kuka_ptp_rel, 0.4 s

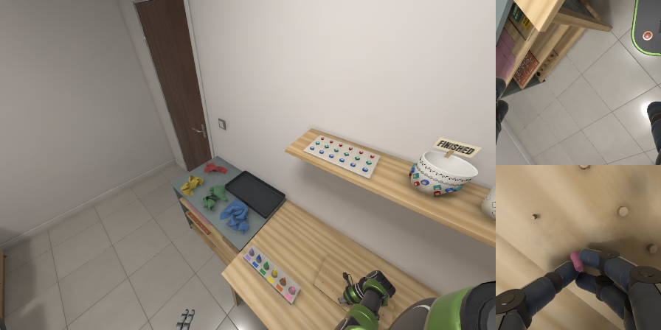R joints 57 6 64 14 -101 24, 285 -493 819, 1 -9 -100, 15 -98 9, 0, tips 0 -8 144, 12 9 147, -12 4 145. L joints -6 -56 137 0 -92 1, 166 211 1011, 48 -4 -88, -87 8 -48, 126, tips 0 75 145, 12 -74 147, -12 -74 147. Torso joints 829. Base. Camera 115 -5 1845, 76 -3 -65, -4 -100 0

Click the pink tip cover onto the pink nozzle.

R: PTP_REL {A1 -8.02, A2 -9.69, A3 16.48, A4 4.89, A5 -4.11, A6 10.14}
L: PTP_REL {A1 0.29, A2 -0.01, A3 0.00, A4 -0.05, A5 0.01, A6 -0.29}
